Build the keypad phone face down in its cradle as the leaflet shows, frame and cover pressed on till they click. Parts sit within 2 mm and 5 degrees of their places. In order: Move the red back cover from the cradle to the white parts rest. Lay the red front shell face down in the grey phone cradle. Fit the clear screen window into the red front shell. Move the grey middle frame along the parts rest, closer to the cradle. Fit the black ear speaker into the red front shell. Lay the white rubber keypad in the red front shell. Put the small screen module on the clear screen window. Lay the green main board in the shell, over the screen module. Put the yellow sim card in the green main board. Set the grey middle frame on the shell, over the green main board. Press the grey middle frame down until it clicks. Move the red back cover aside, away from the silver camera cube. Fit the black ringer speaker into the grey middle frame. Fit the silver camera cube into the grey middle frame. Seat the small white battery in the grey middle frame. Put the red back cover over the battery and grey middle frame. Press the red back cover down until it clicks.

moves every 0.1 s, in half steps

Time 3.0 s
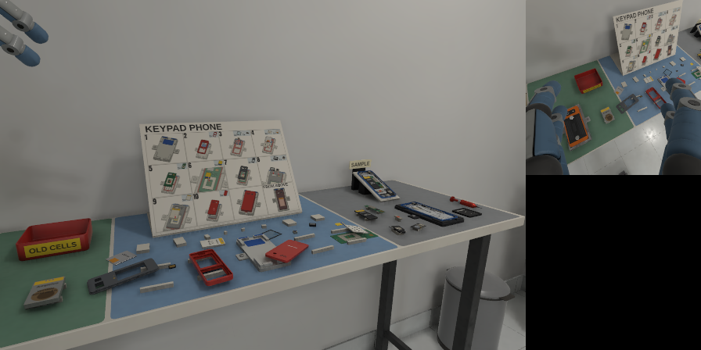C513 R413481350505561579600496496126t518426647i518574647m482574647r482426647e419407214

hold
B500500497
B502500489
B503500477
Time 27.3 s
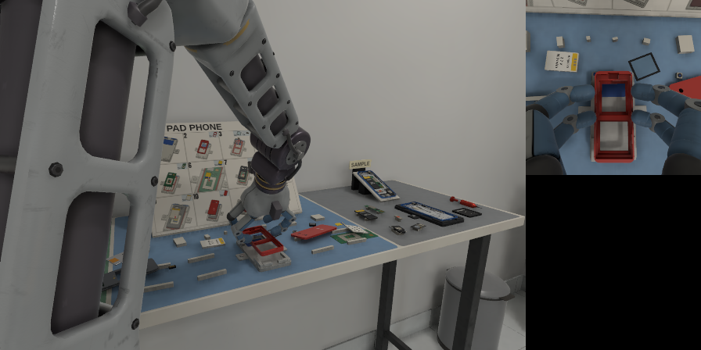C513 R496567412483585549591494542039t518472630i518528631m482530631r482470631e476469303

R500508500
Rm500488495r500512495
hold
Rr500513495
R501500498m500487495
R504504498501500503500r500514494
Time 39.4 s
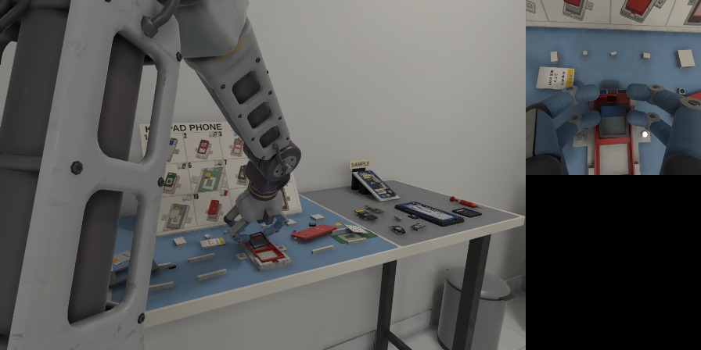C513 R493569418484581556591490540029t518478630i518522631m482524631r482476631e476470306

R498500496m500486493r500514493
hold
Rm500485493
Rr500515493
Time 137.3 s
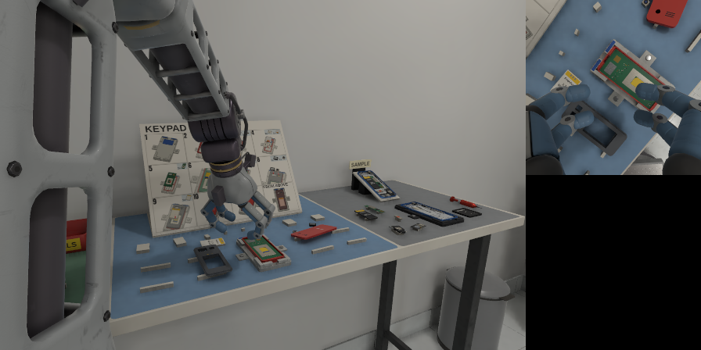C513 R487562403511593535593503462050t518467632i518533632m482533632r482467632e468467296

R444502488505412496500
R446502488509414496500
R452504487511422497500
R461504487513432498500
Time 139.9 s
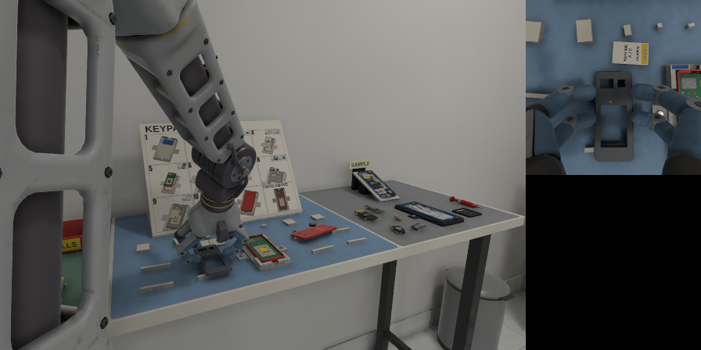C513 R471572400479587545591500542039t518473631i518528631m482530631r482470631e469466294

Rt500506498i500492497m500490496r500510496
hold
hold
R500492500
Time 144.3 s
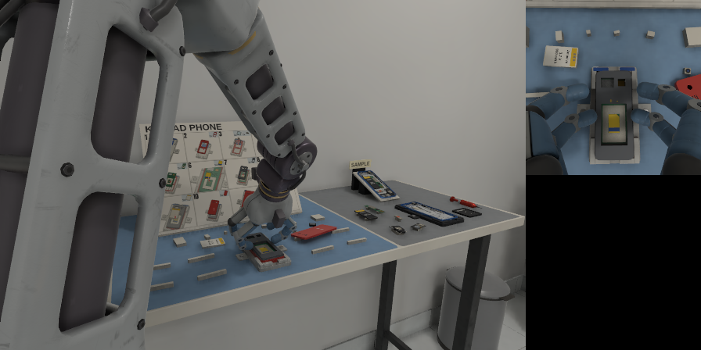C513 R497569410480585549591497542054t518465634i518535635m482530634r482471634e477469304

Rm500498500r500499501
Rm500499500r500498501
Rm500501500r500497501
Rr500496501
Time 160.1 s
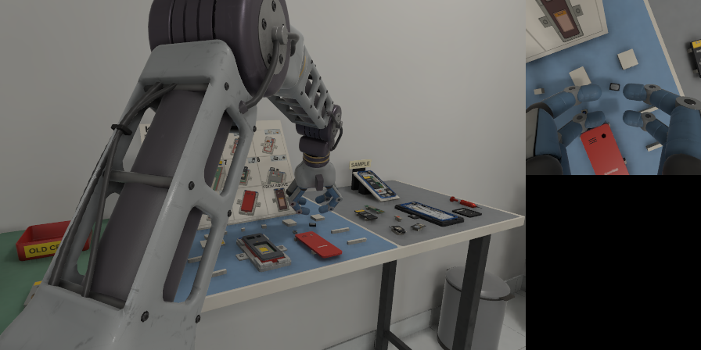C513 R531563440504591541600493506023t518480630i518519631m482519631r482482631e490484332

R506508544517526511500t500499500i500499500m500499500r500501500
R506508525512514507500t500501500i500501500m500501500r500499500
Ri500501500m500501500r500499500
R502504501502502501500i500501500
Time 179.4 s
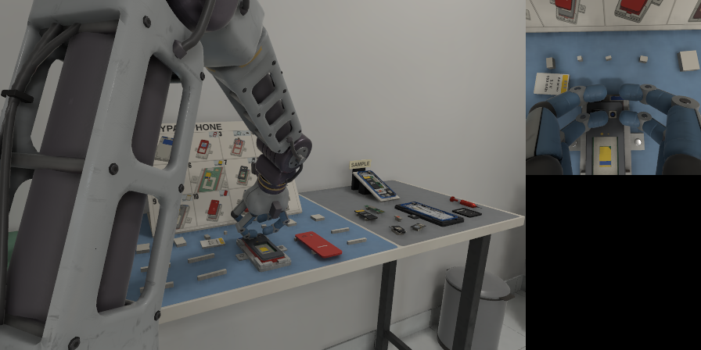C513 R495569422478585549591500542014t518485630i518515630m482515630r482485631e479472313

R496478500t500490501i500510500m500510500r500490500
R490472501498504499500t500491501i500509500m500509500r500491500
R473472498488522504500
R458474495476544511500t500498500
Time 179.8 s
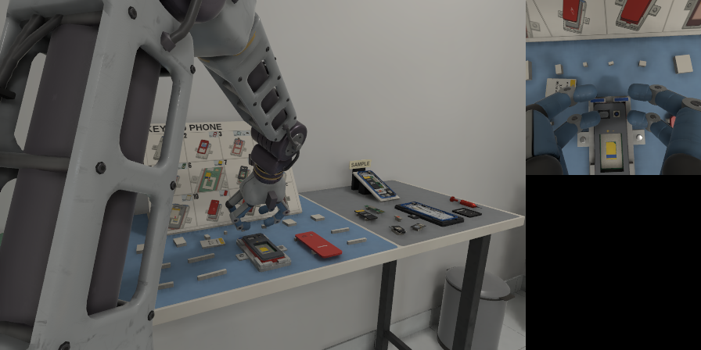C513 R493564421480586547593502536035t518474631i518525630m482525631r482475631e477471310

R452482498472560515500
R454488498470566514500
R456496499469572516500
R454498498471580517500
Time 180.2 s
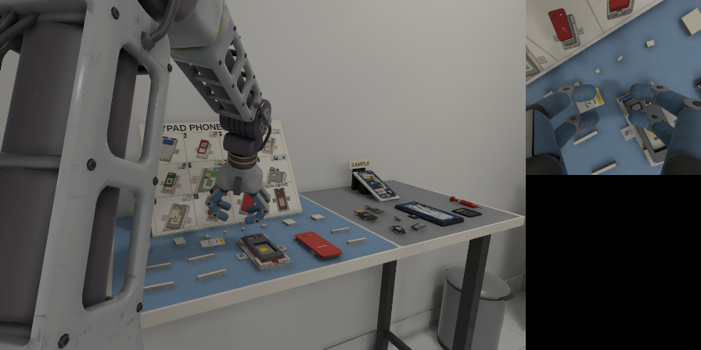C513 R483561420490593534598515489036t518474631i518526630m482526631r482474631e472471312

R456504499470584514500
R457506497469584512500
R461510499467582508500
R463510498467580503500
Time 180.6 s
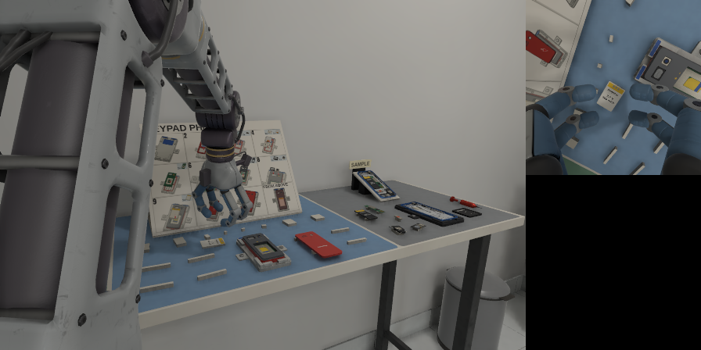C513 R475562419497599517572513432036t518474631i518526630m482526631r482474631e469474319

R469516500471570498500
R477518500476556497500
R484520499483538497500
R491518499489522498500
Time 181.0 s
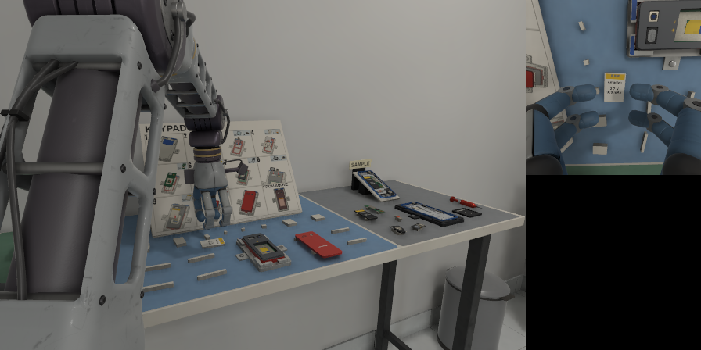C513 R470566419502600499539498408036t518474631i518526630m482526631r482474631e466479328

R496514500494510499500
hold
hold
hold
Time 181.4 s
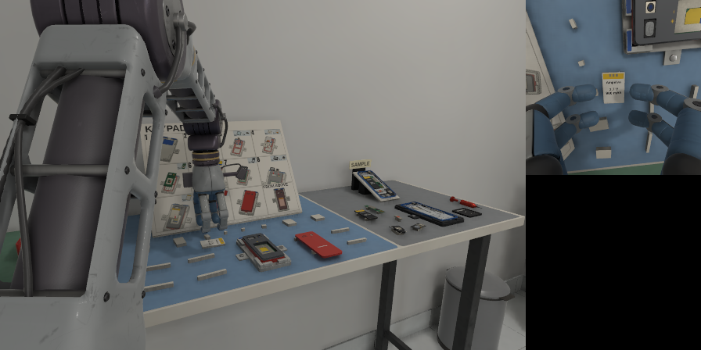C513 R469568419503600496535495406036t518474631i518526630m482526631r482474631e466480330

R499506497503500502500
R498512496507500504500
R498524496506500506500
R498534496504500505500
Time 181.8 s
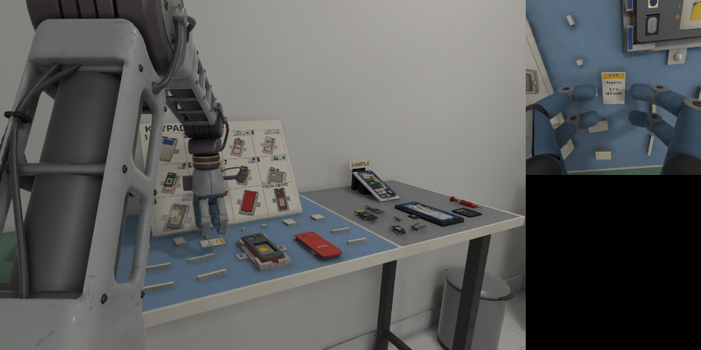C513 R469570418500600499535499406036t518474631i518526630m482526631r482474631e466479329

R499534497
R500526500
R500518500
R500512500
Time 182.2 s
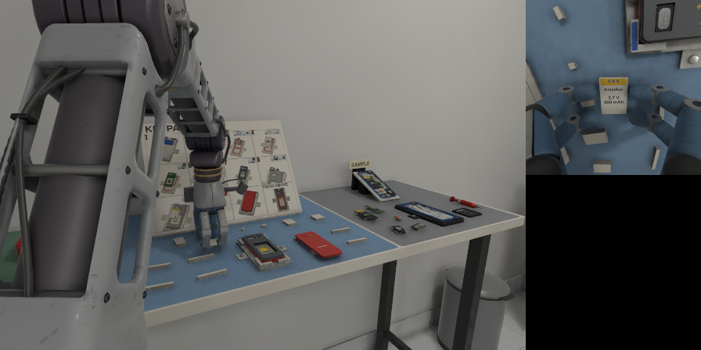C513 R469576418499600500535500406036t518474631i518526630m482526631r482474631e467479330

hold
hold
hold
hold
Rt500506500i500497500m500497500r500504500
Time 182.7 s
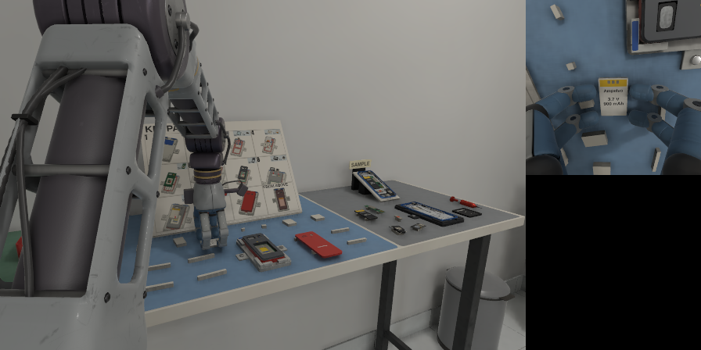C513 R469577418499600500535500406036t518474631i518526630m482526631r482474631e467480330

Rt500507500i500495500m500495500r500505500
Rr500505500
Ri500495500m500495500r500505500
Ri500495500m500495500r500504500
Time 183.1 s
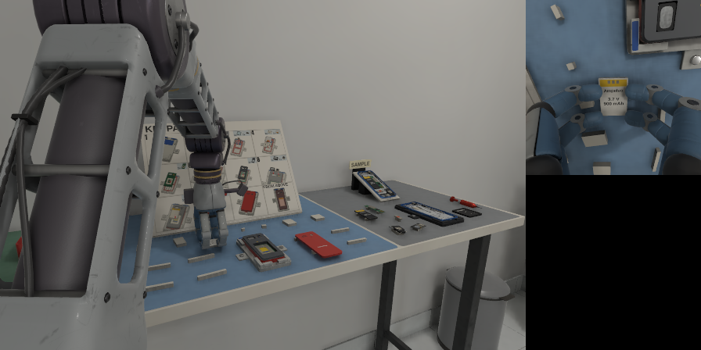C513 R469577418499600500535500406023t518481631i518520630m482520630r482480631e467480330

Rt500501500r500503500
Rt500499499i500499499m500499499r500502499
Rt500502498i500496498m500495498r500505498
Rt500501500i500500501m500499500r500501500
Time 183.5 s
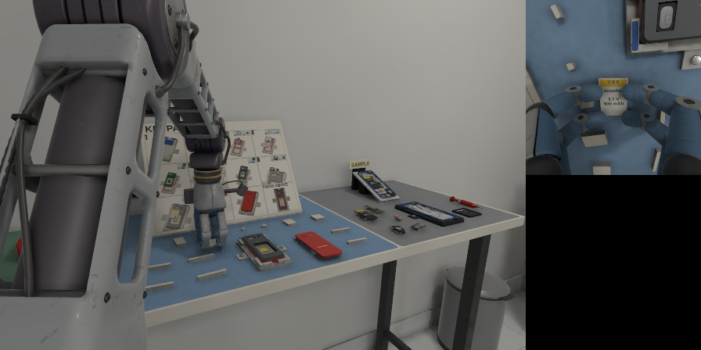C513 R469577418499600500535500406019t518482630i518516629m482516629r482484629e467480330

Rt500501500i500498500m500498500r500502500
Rt500500501i500501501m500502501r500498501
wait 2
Rt500497500i500504500m500504500r500496500
Rt500493500i500508500m500507500r500493500
Rt500492500i500509500m500508500r500492500
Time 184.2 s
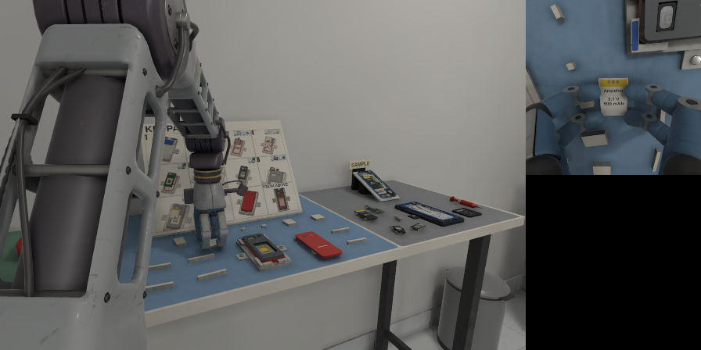C513 R469577418499600500535500406028t518477631i518522630m482522630r482478630e467480330

hold
hold
hold
Rr500499500
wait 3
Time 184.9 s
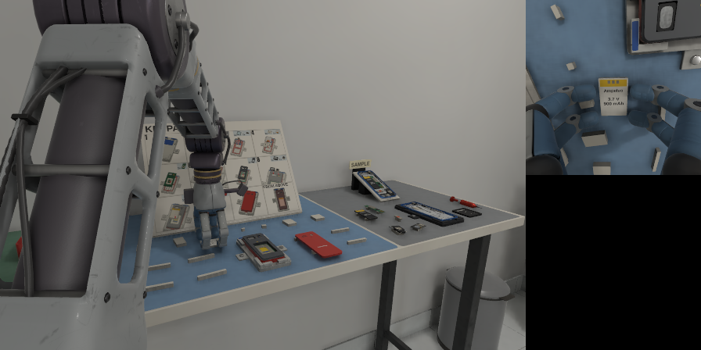C513 R469577418499600500535500406037t518473631i518527630m482526630r482474630e467480330

R500488500
R502474501
R508452503502500497500
R517444506504500490500
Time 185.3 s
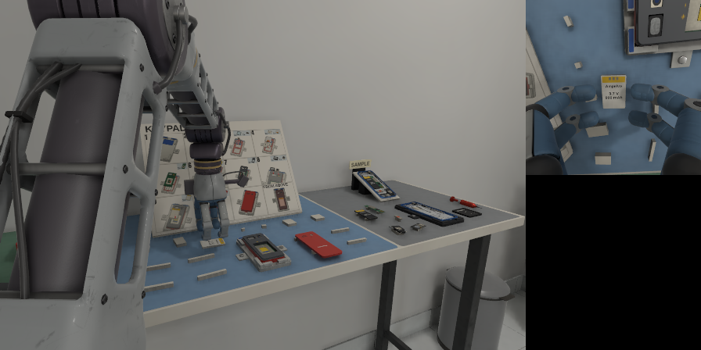C513 R470570418501600501535501406037t518473631i518527630m482526630r482474630e467479328

R527454510507500481500
R534478514510498473500
R526496511508498476500
R515508507505500484500
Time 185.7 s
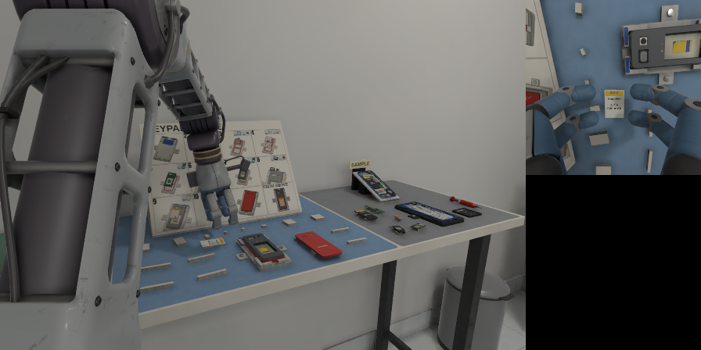C513 R476566421517598506535500406037t518473631i518527630m482526630r482474630e466477326

hold
hold
hold
R500490500
R497478498499500502500
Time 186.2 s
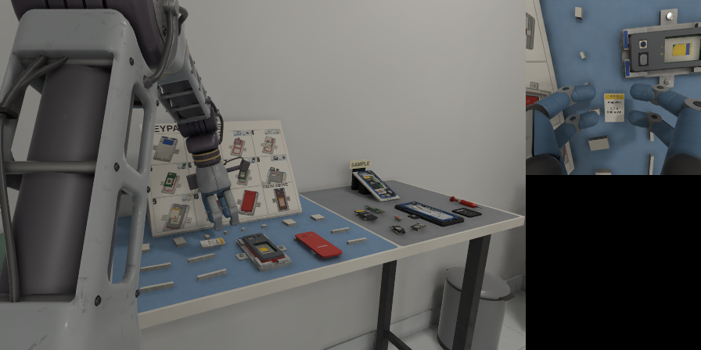C513 R477566421518598507535500406037t518473631i518527630m482526630r482474630e465477326

R480472490494500513500
R465480485490500527500
R466504486490500527500
R478528491492500521500
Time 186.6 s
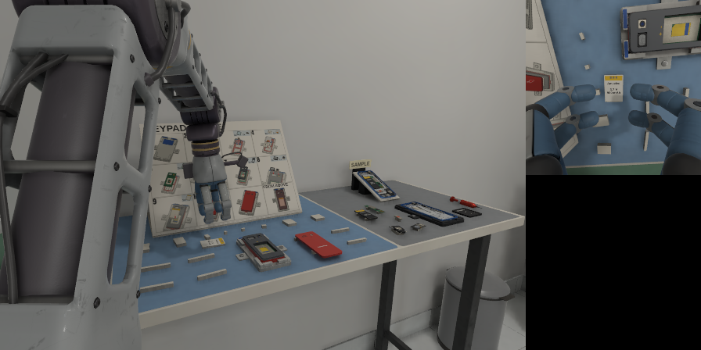C513 R471562418505600502535500406037t518473631i518527630m482526630r482474630e466477325

R489534495
R497524498
hold
hold
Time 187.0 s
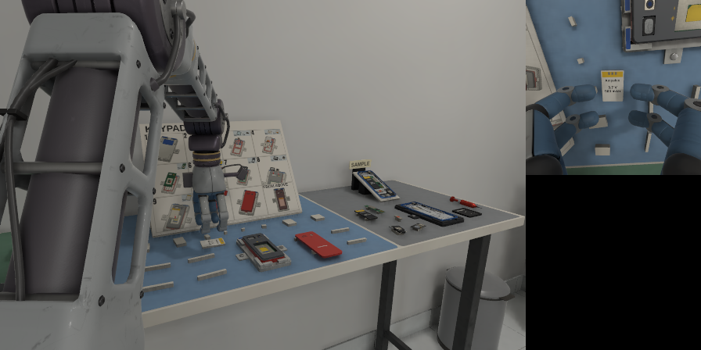C513 R469567418500600500535500406037t518473631i518527630m482526630r482474630e467478327

R500500500
hold
R500502500
R500506500499502502500
R499514502
R499526502
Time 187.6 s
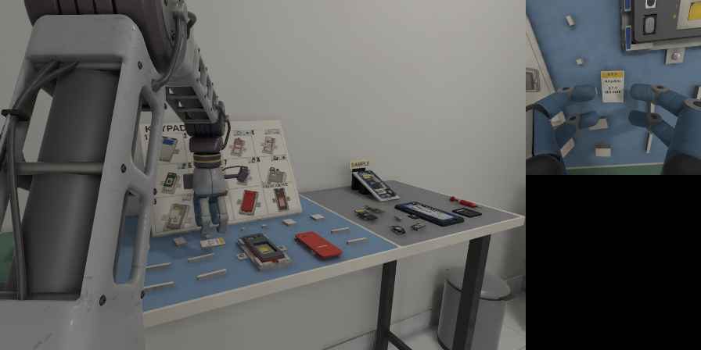C513 R469569418499600500534500406037t518473631i518527630m482526630r482474630e467478328

R498536499
R498536499
R500528500
R500518500
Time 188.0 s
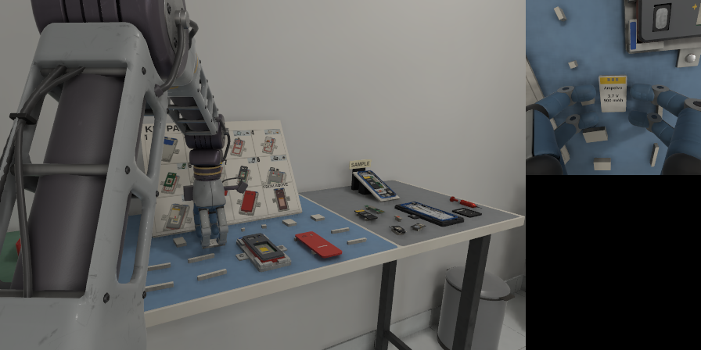C513 R469576418499600499534500406037t518473631i518527630m482526630r482474630e467479330

R500512500
hold
hold
hold
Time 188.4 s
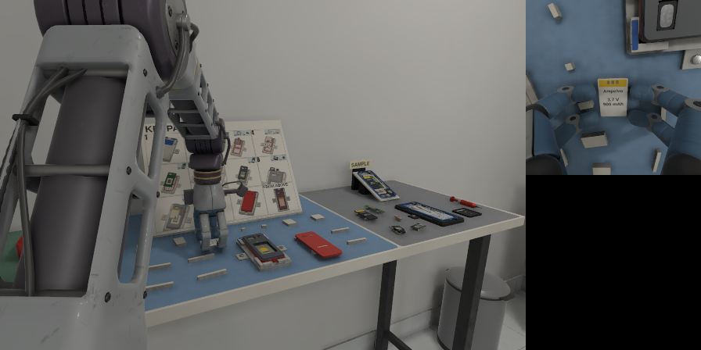C513 R469577418499600499534500406037t518473631i518527630m482526630r482474630e467480330

Rt500504500i500497500m500497500r500503500
Rt500506500i500495500m500495500r500505500
hold
Ri500495500m500495500r500505500
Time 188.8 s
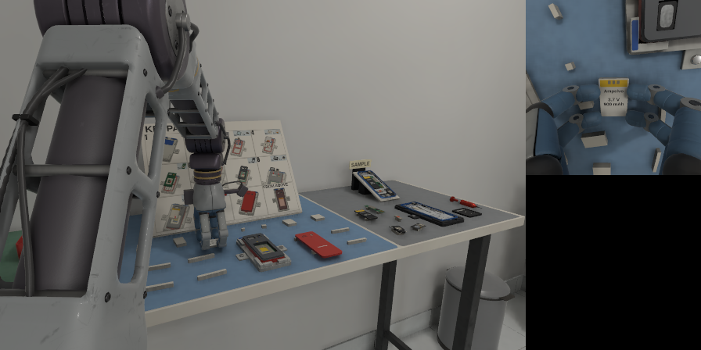C513 R469577418499600500534500406028t518478631i518523630m482522630r482478630e467480330

Rt500497500i500500501m500498500r500505500
Rt500499499i500498499m500497499r500502499
Rt500501498i500495497m500494497r500505497
Rt500505498i500492496m500491496r500508496
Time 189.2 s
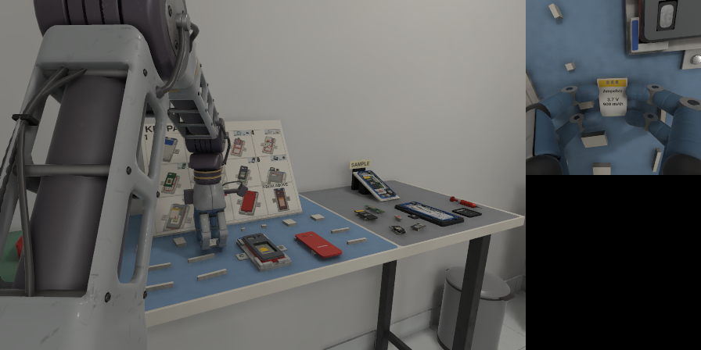C513 R469577418499600500534500406028t518477630i518521630m482521630r482478631e467480330

Rt500504498
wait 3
R501490498r500509496
R504476498502498501500
R516458493503492499500
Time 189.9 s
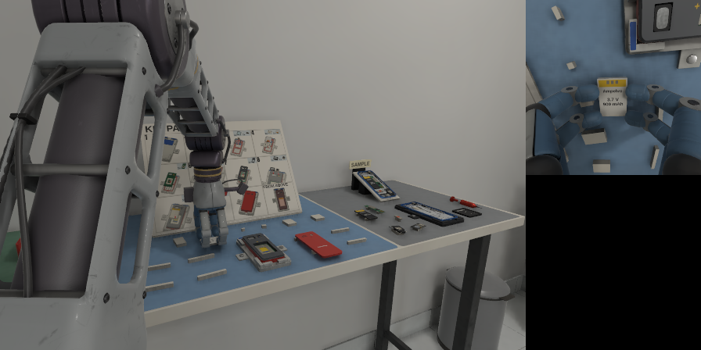C513 R469575418499600500535500406028t518477630i518521630m482521630r482478631e467479329

R529448487504478498500
R546452479507448497500
R556466471510420495500
R558482470511406493500
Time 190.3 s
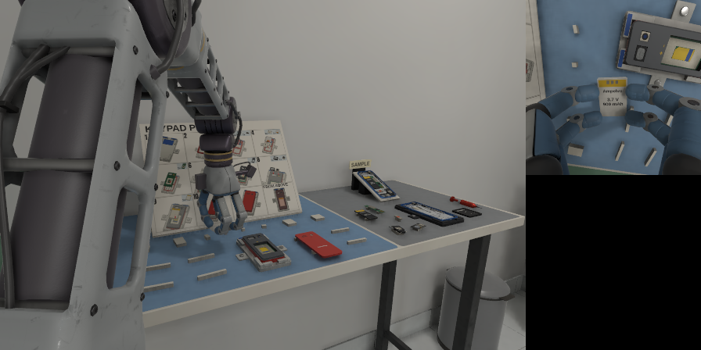C513 R478566414500600505565504424028t518477630i518521630m482521630r482478631e469475321

R557490472508402491500
R556498474505402489500
R555500473500402488500
R554506474497404489500
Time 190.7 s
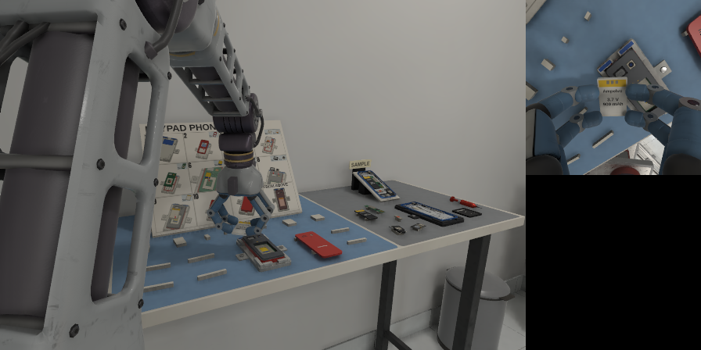C513 R489565408502599510599500484028t518477630i518521630m482521630r482478631e472472314

R551510478496412491500
R548516480495430492500
R539520482497448493500
R525522487498472496500
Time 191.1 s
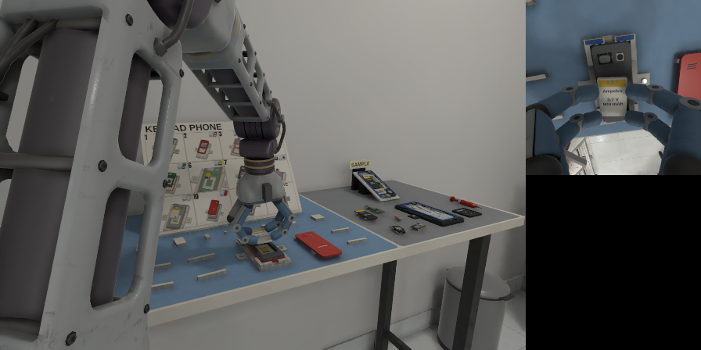C513 R499568404502600509593495536028t518477630i518521630m482521630r482478631e475472313

R513518494
R504512498500498500500
hold
hold
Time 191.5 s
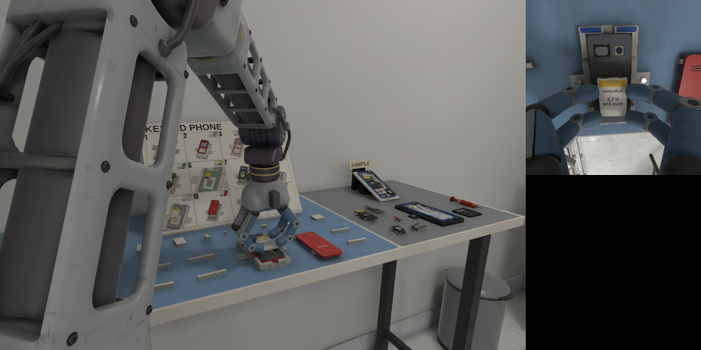C513 R501570403502600509591494540028t518477630i518521630m482521630r482478631e476472313

hold
R499504502498500496500
R499506502497500493500
R499508502
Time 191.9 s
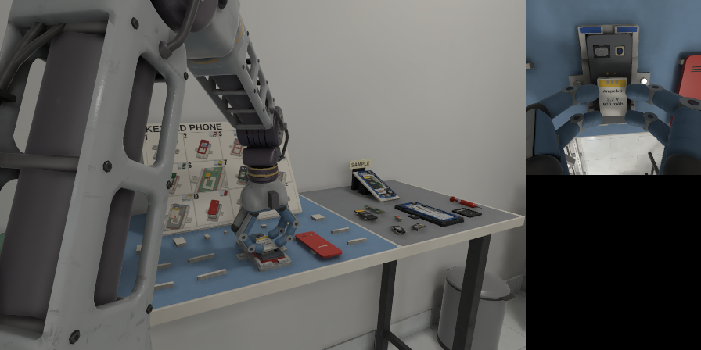C513 R501571403505600508591493540028t518477630i518521630m482521630r482478631e475472314

R501506498498500499500
R500506496
R499502494
R499502497496500502500
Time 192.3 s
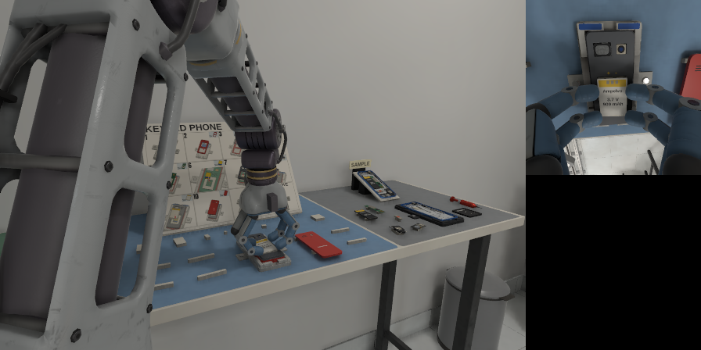C513 R501572402505600507591493540028t518477630i518521630m482521630r482478631e475472314

R500502500491500506500
R501504503489500507500
R501504503489500507500
hold
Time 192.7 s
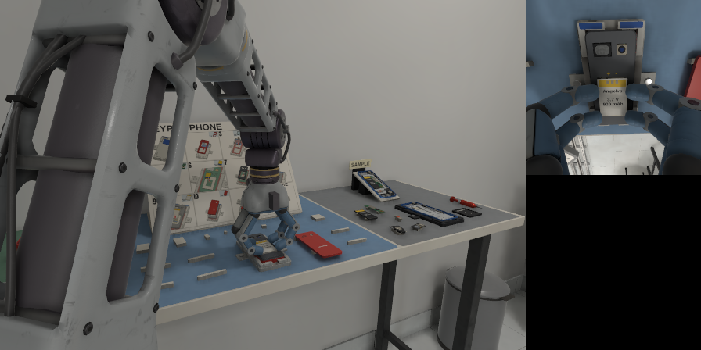C513 R501572402501600500591500540028t518477630i518521630m482521630r482478631e477474318

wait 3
Rt500503499i500495498m500494498r500507497
Rt500501499i500498499m500498499r500502499
Rt500499500i500501500m500501500r500499500
hold
Rt500498500m500502500
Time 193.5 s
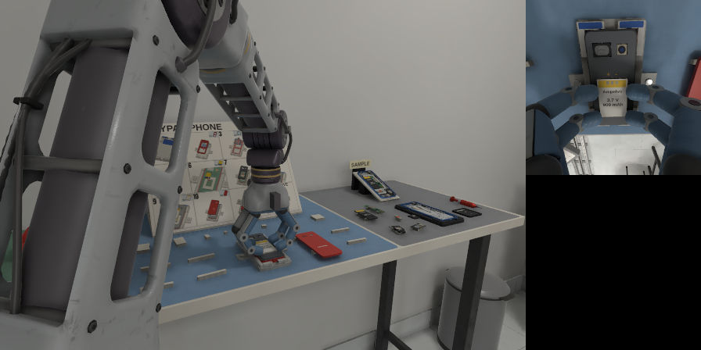C513 R501573402500600499591500540029t518477630i518522630m482522630r482477631e477474319

Rt500498500i500503500m500503500r500497500
Rt500497500i500504500m500504500r500496500
Rt500498501i500503501r500497500
Ri500502501
hold
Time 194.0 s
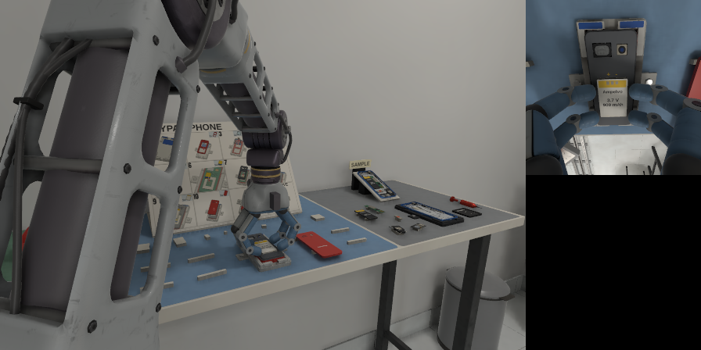C513 R501573402500600499591500541036t518474630i518525630m482526631r482474631e477474319

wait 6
R500492500
R500486500
hold
hold
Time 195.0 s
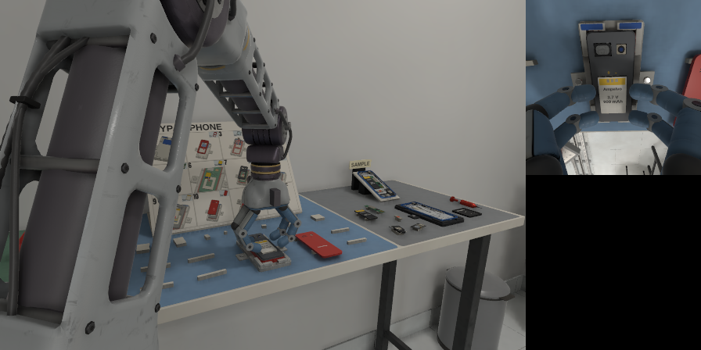C513 R501571402500600499591500541036t518473631i518526631m482526631r482474631e477474318

hold
R496496507513500506500t500505500i500496500m500497500r500504500
R493494515526500511500t500508500i500493500m500493500r500507500
R492492516533500516500t500511500i500490500m500490500r500510500
